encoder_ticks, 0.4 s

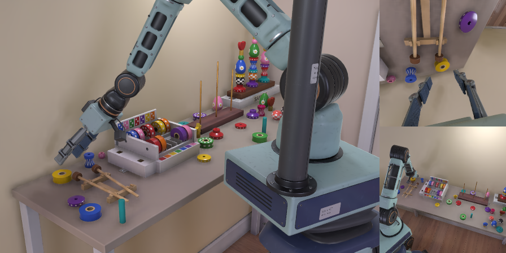R joints -22 45 14 110 -23 -12 15, 520 397 77, 39 51 -76, -66 74 16, 67. Torso joints 379. Base. Camera -613 630 591, 82 -44 -36, -47 -88 1
1799,2555,2213,3305,1783,1906,2219,67,379,0,0,2048

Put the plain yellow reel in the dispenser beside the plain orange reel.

1768,2591,2172,3300,1721,1817,2126,67,379,0,0,2048
